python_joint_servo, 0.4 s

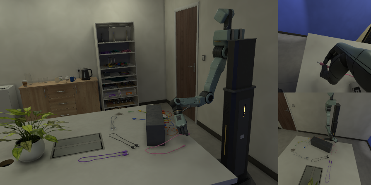R joints -93 19 81 39 -85 -42, -100 515 841, -20 -23 -95, -79 62 1, 0, tips 22 43 129, 25 65 131, 8 54 75, -13 52 67. Torso joints 692. Base. Camera -1240 1452 1574, 87 -42 -26, -45 -89 -5
arm.servo_j([-1.622, 0.325, 1.410, 0.677, -1.479, -0.724])
arm.gripper.move(0.000)
arm.move_thumb(0.022, 0.043, 0.129)
arm.move_index(0.025, 0.065, 0.131)
arm.move_middle(0.008, 0.054, 0.075)
arm.move_ring(-0.013, 0.052, 0.067)
torso.move(0.692)
base.move(0.000, 0.000, 0.000)

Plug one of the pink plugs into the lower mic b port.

arm.servo_j([-1.564, 0.218, 1.604, 0.682, -1.471, -0.456])
arm.move_thumb(0.023, 0.056, 0.123)
arm.move_index(0.028, 0.051, 0.123)
